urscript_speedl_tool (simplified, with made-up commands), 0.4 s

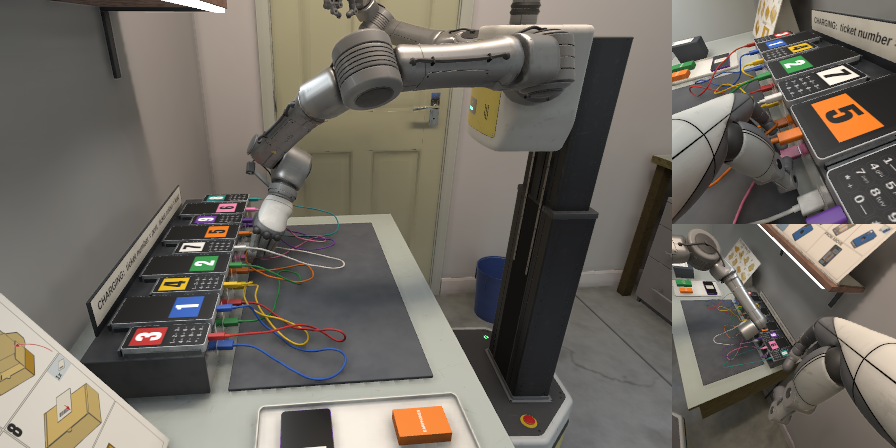R 21 -32 1287, 13 98 -12, -71 1 -70, 12, tips 16 31 122, 18 71 124, 7 47 80, -11 44 71. L -190 460 831, -42 91 -2, -7 -1 100, 2, tips 18 -38 122, 19 -64 124, 7 -48 68, -12 -47 60. Base. Camera 487, 0 41 91, 100 0 0

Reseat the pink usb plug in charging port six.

right: speedl(in_tool([0.001, 0.000, 0.000, 0.00, 0.00, 0.00]), a=5)
right: rq_move(226)
right: set_thumb([0.000, 0.000, 0.000])
right: set_index([0.000, 0.000, 0.000])
right: set_middle([0.000, 0.000, 0.000])
right: set_ring([0.000, 0.000, 0.000])
left: speedl(in_tool([-0.019, -0.001, -0.008, 0.00, 0.00, 0.00]), a=5)
left: rq_move(255)
left: set_thumb([0.003, -0.001, -0.002])
left: set_index([0.001, 0.003, -0.003])
left: set_middle([0.000, 0.000, 0.000])
left: set_ring([0.000, 0.000, 0.000])
set_base([0.000, 0.000, 0.000])
